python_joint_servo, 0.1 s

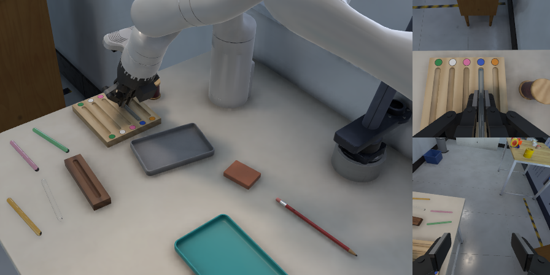R joints -87 10 -3 130 -68 58 140, 333 -605 270, 80 -1 -60, 7 -99 11, 85. L joints 58 66 -29 59 26 33 8, 286 -416 43, 0 -48 -88, -100 1 0, 7. Camera 713 341 688, -50 -56 -66, -77 63 5
right.servo_j([-1.516, 0.179, -0.047, 2.276, -1.185, 1.013, 2.448])
right.gripper.move(0.085)
left.servo_j([1.004, 1.153, -0.504, 1.022, 0.445, 0.583, 0.145])
left.gripper.move(0.007)

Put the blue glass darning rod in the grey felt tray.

left.servo_j([1.003, 1.149, -0.505, 1.021, 0.443, 0.592, 0.146])
left.gripper.move(0.000)
